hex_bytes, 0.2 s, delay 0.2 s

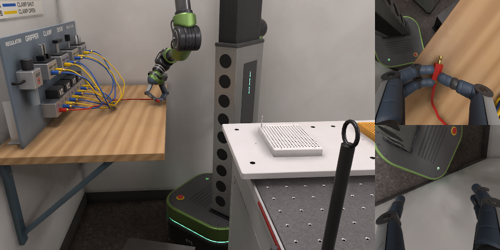R 285 722 1756, -39 92 11, -91 -40 12, 126, tips 0 -75 146, 12 74 147, -12 74 147. L -157 479 1517, 1 95 -31, -81 -17 -56, 3, tips 0 8 126, 12 -13 131, -12 -11 128. Base. Camera 1346, 0 37 93, 100 1 0

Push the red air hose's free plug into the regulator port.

8008008008008008000008008008008008008008008008008078047EB800800800FFF800800800800800800800800800800800800
